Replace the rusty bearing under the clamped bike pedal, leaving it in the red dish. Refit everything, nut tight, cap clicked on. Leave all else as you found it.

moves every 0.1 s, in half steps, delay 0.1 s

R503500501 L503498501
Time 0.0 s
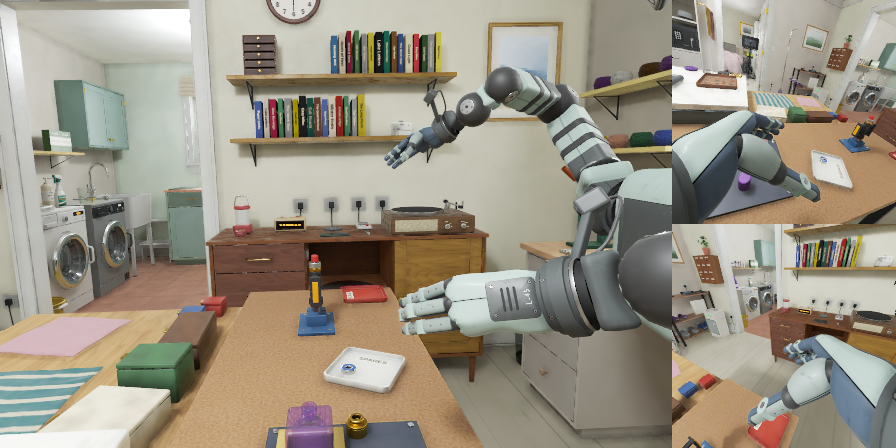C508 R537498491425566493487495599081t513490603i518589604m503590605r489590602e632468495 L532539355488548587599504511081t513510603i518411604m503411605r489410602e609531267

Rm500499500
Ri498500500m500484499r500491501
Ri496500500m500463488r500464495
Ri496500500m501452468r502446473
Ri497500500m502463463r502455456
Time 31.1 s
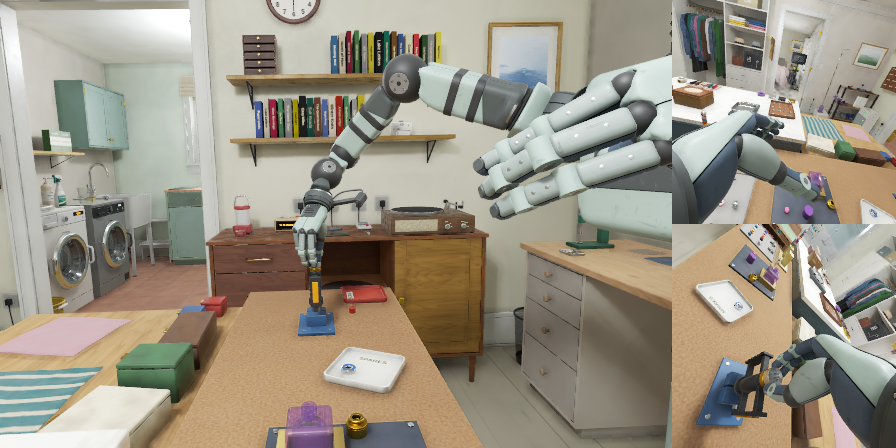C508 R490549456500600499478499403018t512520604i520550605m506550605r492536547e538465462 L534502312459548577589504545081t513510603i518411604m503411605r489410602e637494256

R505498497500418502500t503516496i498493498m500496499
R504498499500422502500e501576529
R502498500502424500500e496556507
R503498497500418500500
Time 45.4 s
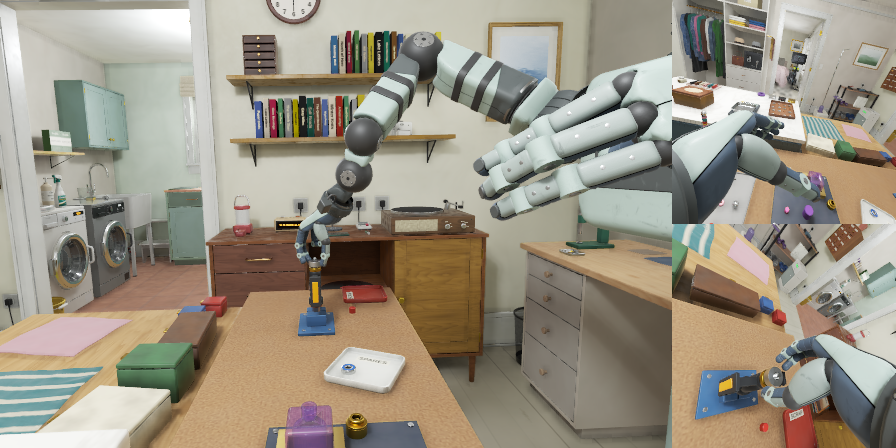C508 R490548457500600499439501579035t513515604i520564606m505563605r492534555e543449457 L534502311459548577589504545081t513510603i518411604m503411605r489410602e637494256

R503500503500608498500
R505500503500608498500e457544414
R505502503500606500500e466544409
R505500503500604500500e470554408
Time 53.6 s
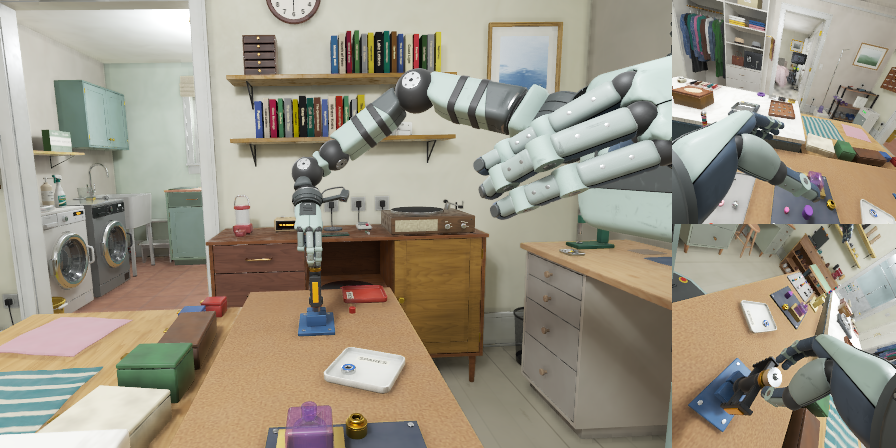C508 R490548456500600499484499401036t513515604i520564605m505564605r492534555e550459477 L534502312459548577589504545081t513510603i518411604m503411605r489410602e637495256

R500500502500606500500
R501498504500604500500
R501498504500604500500
R500498502500604500500
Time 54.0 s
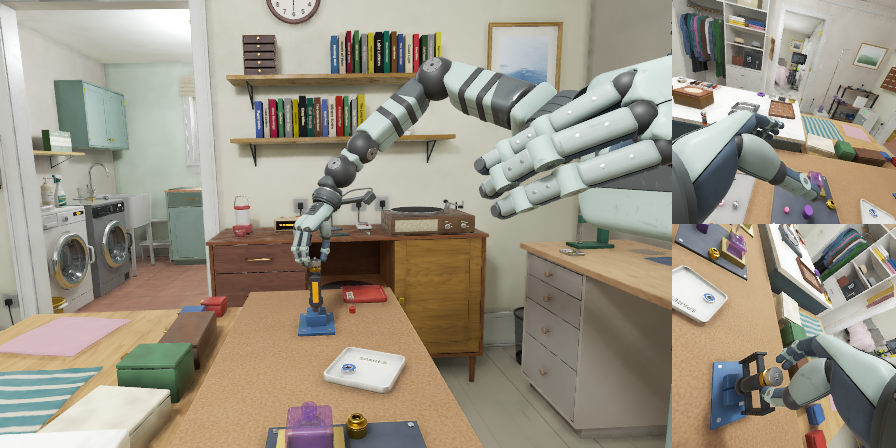C508 R490548456501600499418500443036t513515604i520564605m505564605r492534555e561453484 L534502312459548577589504545081t513510603i518411604m503411605r489410602e637494256

R500500502500604502500
R499498502500600502500e475478463
R500498502500598500500e457486448
R500498502498596500500
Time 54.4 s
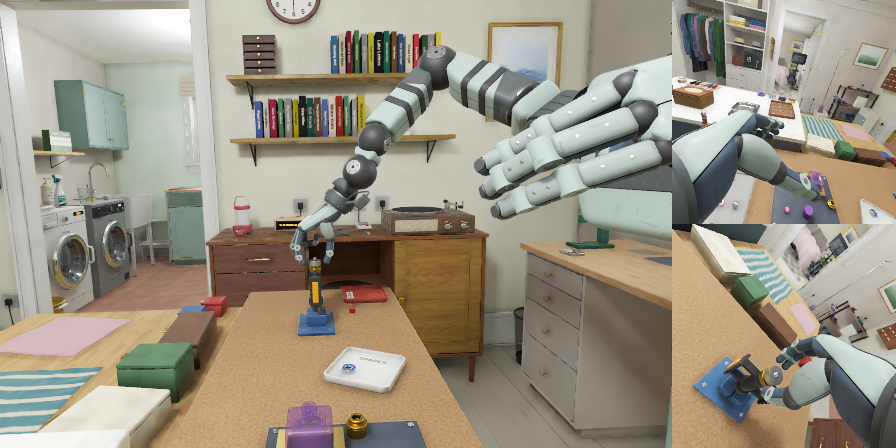C508 R490548457501600499401501517036t513515604i520564605m505564605r492534555e557449477 L534502312459548577589504545081t513510603i518411604m503411605r489410602e637494256

R500498502499594502500
R500498500500598500500
R502500500500604500500
R502500501500606500500
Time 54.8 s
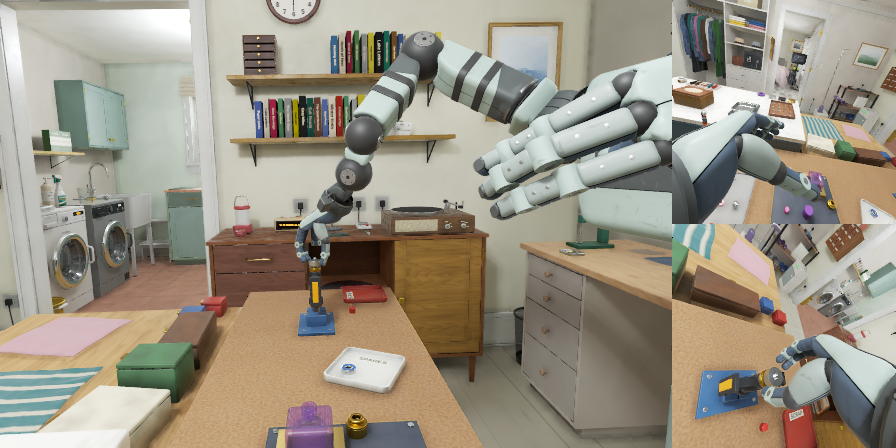C508 R490548457500600499439501579036t513515604i520564605m505564605r492534555e543449457 L534502311459548577589504545081t513510603i518411604m503411605r489410602e637494256

R503500503500608500500
R505500505500608500500e458544419
R505500505500606500500e466544409
R505500503500604500500e471552404
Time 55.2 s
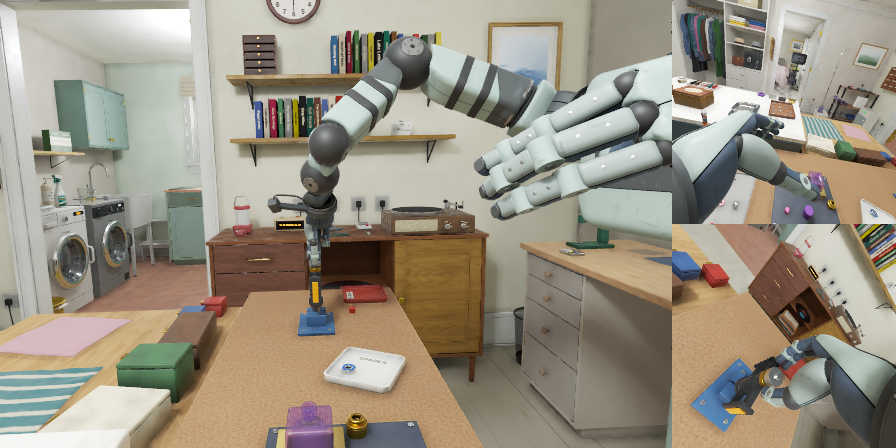C508 R491548457500600500516500599036t513515604i520564605m505564605r492534555e534457439 L534502311459548577589504545081t513510603i518411604m503411605r489410602e637494256

R504498501500604498500e473578420
R502498500498600500500e475596438
R500502498497590503500e482588457
R501500498496586501500e491576488
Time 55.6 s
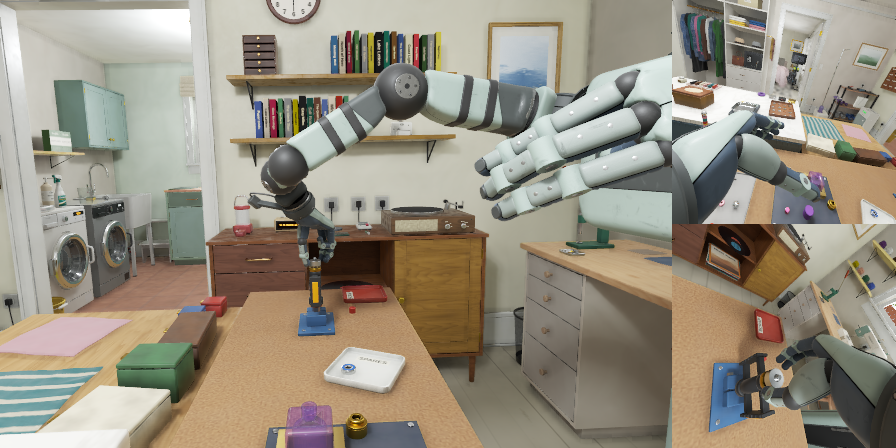C508 R490549457499600500580501561036t513515604i520564605m505564605r492534555e529475425 L534502311459548577589504545081t513510603i518411604m503411605r489410602e637494256

R503498497498592499500e492562520
R506500499498596499500e493538549
R506498501498586500500e497516556
R505498503498566500500e499508548
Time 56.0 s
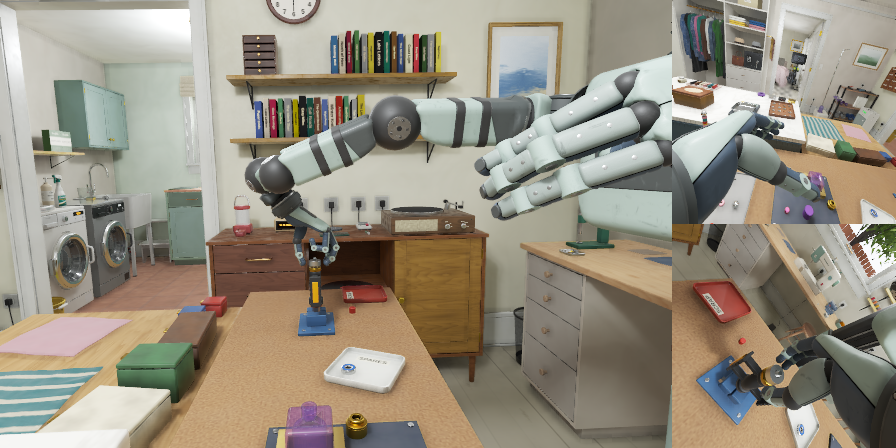C508 R490548456500600499600500497036t513515604i520564605m505564605r492534555e528483433 L534502311459548577589504545081t513510603i518411604m503411605r489410602e637495256

R504498501500536500500
hold
hold
hold
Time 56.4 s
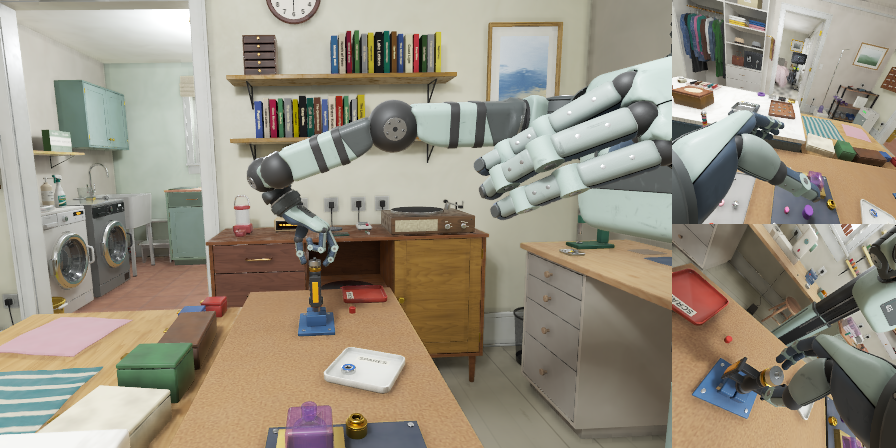C508 R491548456500600500598500481036t513515604i520564605m505564605r492534555e528483436 L534502311459548577589504545081t513510603i518411604m503411605r489410602e637495256

R502500501498498500500t500502500i500498500m500498500e499496502
Rt500505500i500495500m500495500e499492502
R502500501500496500500
R504500501500490500500t500504500i500495500m500495500
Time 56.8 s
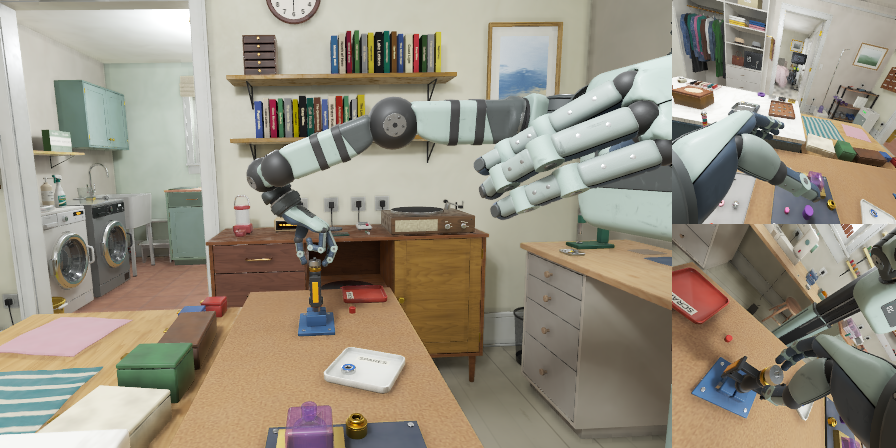C508 R490548456500600499599500483028t513519604i520560605m505560605r492534555e528482436 L534502312459548577589504545081t513510603i518411604m503411605r489410602e637495256

R504498501500470500500t500503500i500495500m500495500
R503498503500446502500t500503500i500495500m500495500
R503498503500420502500t500504500i500495500m500495500
R503496503500404500500i500495500m500499500
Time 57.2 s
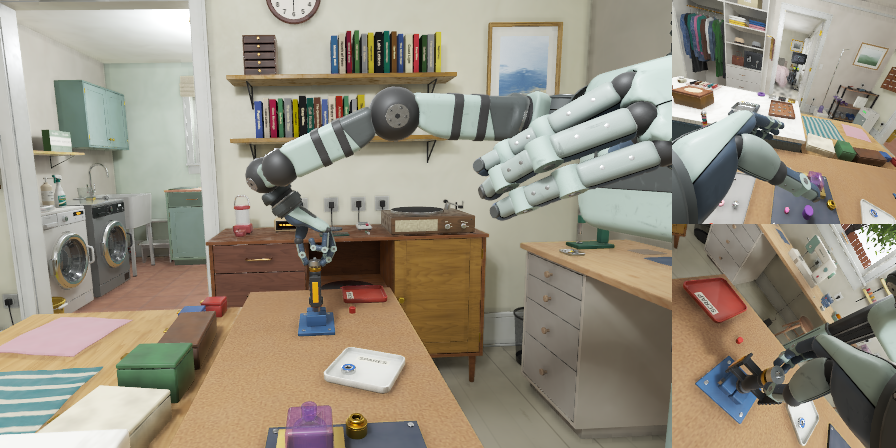C508 R491549457500600499597501523021t513521604i520555606m505555606r492534555e529475430 L534502312459548577589504545081t513510603i518411604m503411605r489410602e637494256

R503496503502396500500i500498499m500498499
R500498502502394501500t500508498i499497499m500496498r500500499
R500498502500396502500t501514496i499495498m500494497r500500497e532424460
R502498501500396502500t500514496i499494498
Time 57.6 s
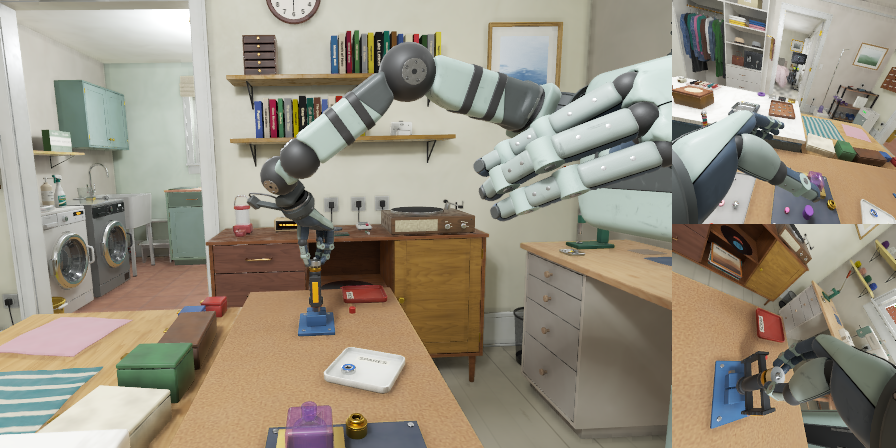C508 R490548457500600499552501585019t514523604i520554605m506555605r492534554e534459421 L534502311459548577589504545081t513510603i518411604m503411605r489410602e637495256

R502498501500396502500t500512497m499493498e532440478
R501496504500396500500t499513496i499493498r500500498
R501496504502396500500m499492497r500500498
R502498501500396502500t499514496m500492497r500500498
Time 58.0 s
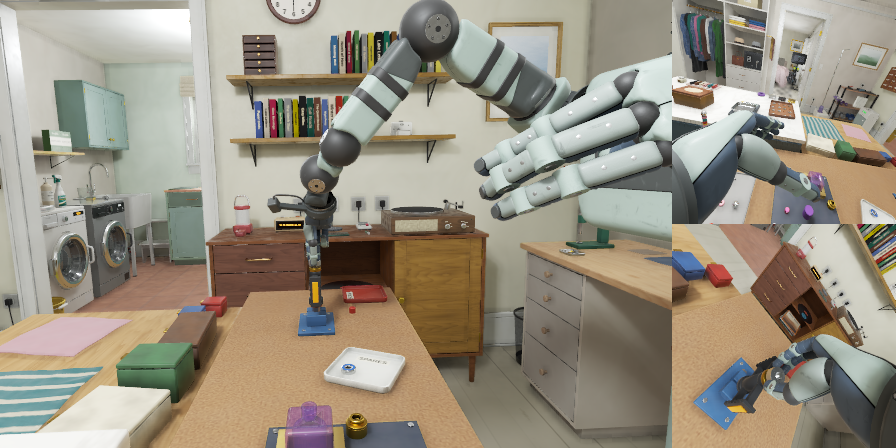C508 R490548457501600499475501597018t514523604i520553605m505554605r492534551e541447417 L534502311459548577589504545081t513510603i518411604m503411605r489410602e637494256

R502498501500394502500r500500498
R503496503500394502500
R501496504500398502500t499513496r500500498
R501498504500400502500
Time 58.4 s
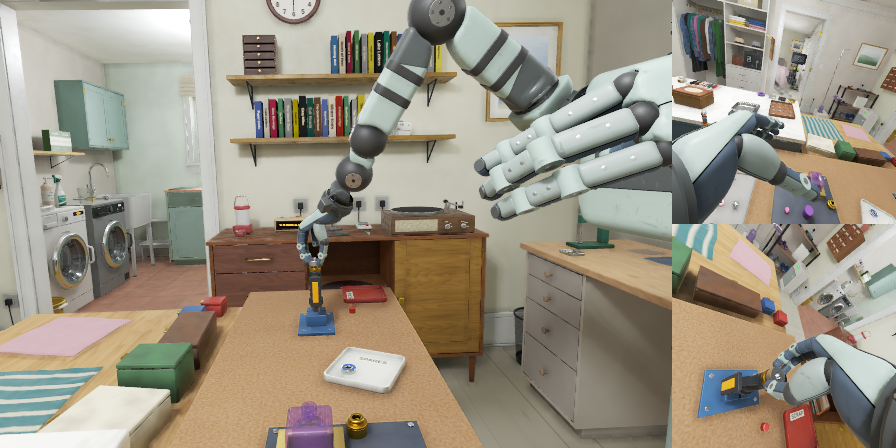C508 R490548456501600499413501549018t514523604i520553605m505554605r492534549e544440427 L534502311459548577589504545081t513510603i518411604m503411605r489410602e637494256

R501498504500400502500
R501498504500400502500r500501499
R499498502500398500500
R499498502500396500500
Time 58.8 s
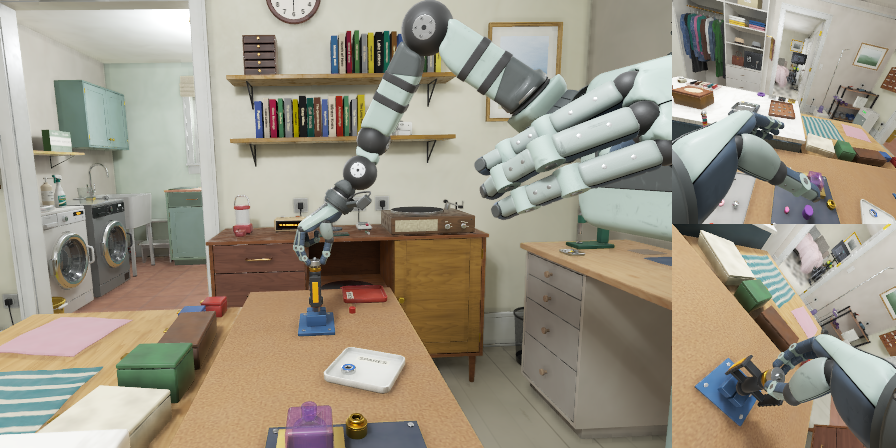C508 R490548456501600499403500475018t513523604i520552605m505554605r492535548e545442447 L534502312459548577589504545081t513510603i518411604m503411605r489410602e637494256

R500498500500394502500
R500498500500394502500i499496499m500494497r499501499
R500498498500394500500
R499498496500394500500
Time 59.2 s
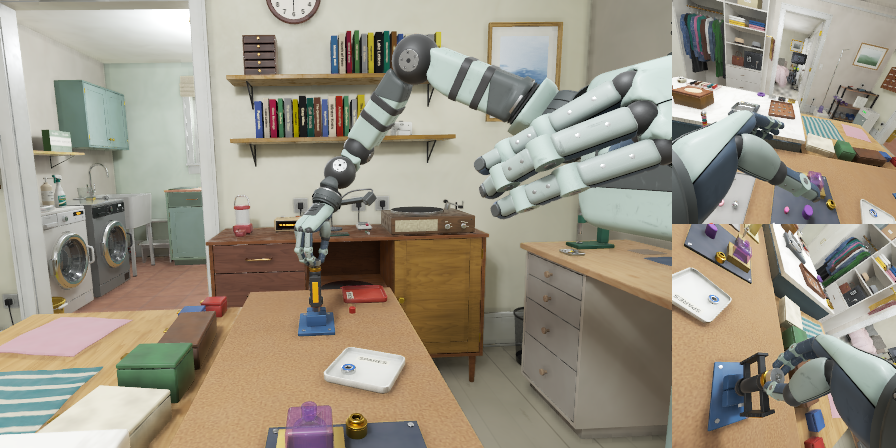C508 R491548456500600499450499413018t514521604i519551605m505553605r491536547e541454459 L534502312459548577589504545081t513510603i518411604m503411605r489410602e637494256

R501498496500404500500
R501498496500416500500
R501498494500424500500t498516496i500497499m500496499
R499500496502426501500e501574529
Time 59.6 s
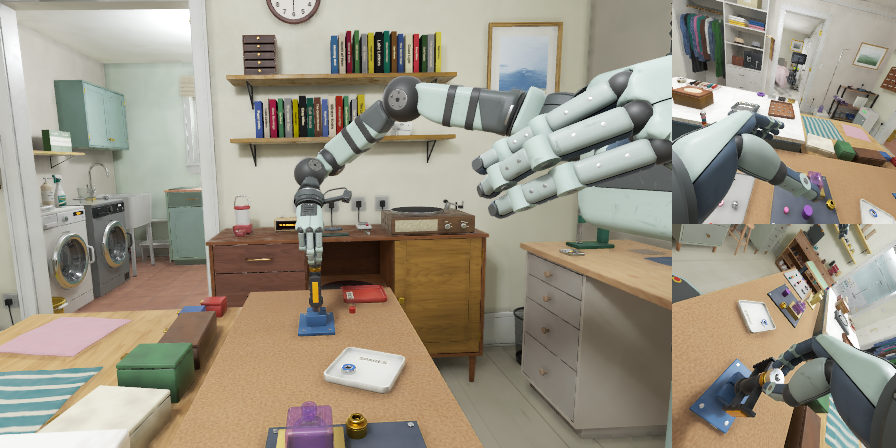C508 R491548456501600499514498401018t514520605i519550605m505551604r491536547e538472467 L534502312459549577589504545081t513510603i518411604m503411605r489410602e637494256

R500500498503428503500i500498500m500498500
R501498498500426500500i499497499e492552494
R501498498502414500500
R504498499502402500500t497516495i499495498e474534451
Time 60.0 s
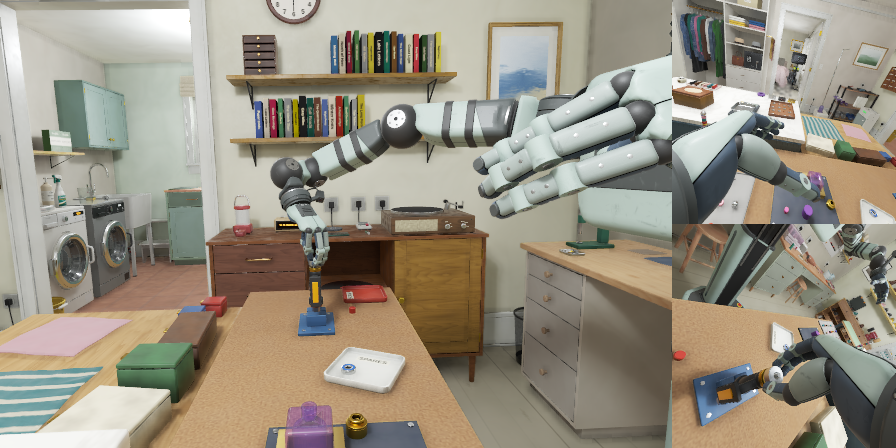C508 R490548456499600499567500426018t514521605i520553605m505551605r491536547e537483466 L534502312459548577589504545081t513510603i518411604m503411605r489410602e637494256

R504500499502396500500e471510439
R504498499502394500500m500496498e473490437
R504498499502394501500e478480433
R504498501502396501500e482478434
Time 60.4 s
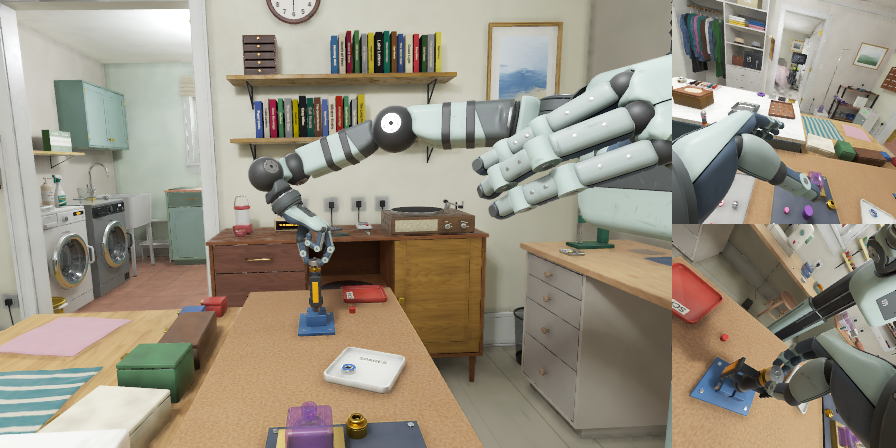C508 R491548456500600498600500496018t513523604i520554605m505553605r491536547e531481454 L534502312459548577589504545081t513510603i518411604m503411605r489410602e637494256

R502498501502412501500
R502498501504434499500e490494451
R504496501502462500500t500513496i498492498m500494498
R504494501
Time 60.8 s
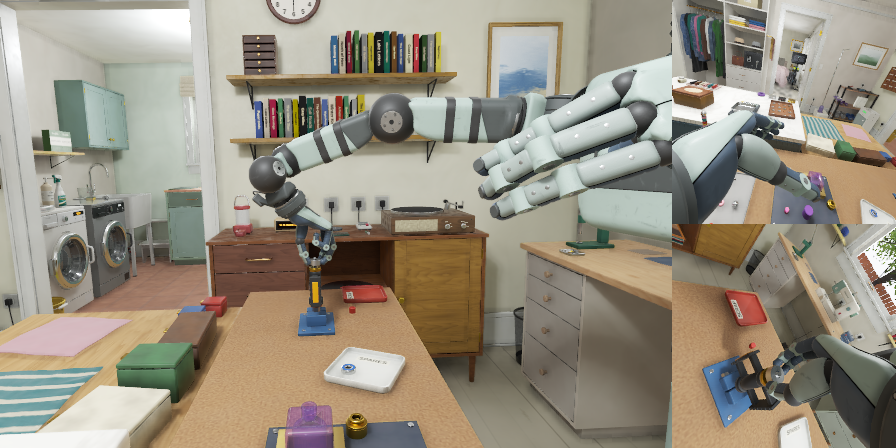C508 R490548457500600498589501546018t512524604i520554605m505554605r491536547e530478444 L534502312459548577589504545081t513510603i518411604m503411605r489410602e637495256

hold
R504496501
hold
hold
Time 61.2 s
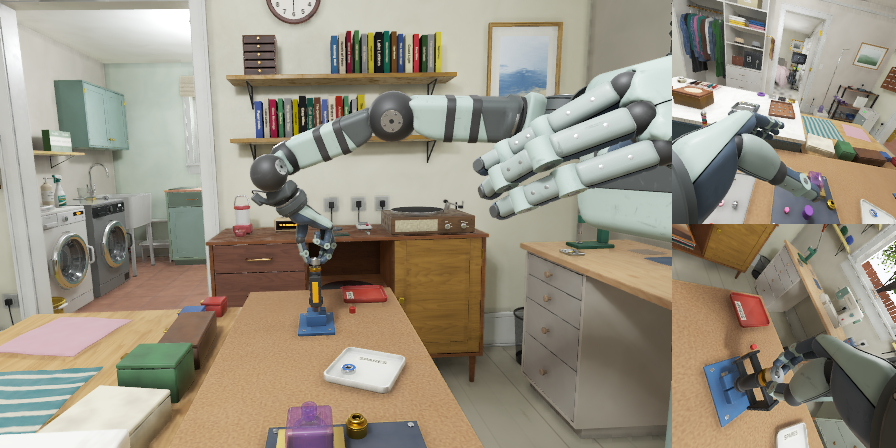C508 R491547457500600498589501546018t512524604i520554605m505554605r491536547e530478444 L534502312459548577589504545081t513510603i518411604m503411605r489410602e637495256

hold
R504488501t500511497i499493498m500494498
R504480501t500510498i499494498m500495498e500482492
R504476501t500509498m500496498
R502476501502506501500t501508498
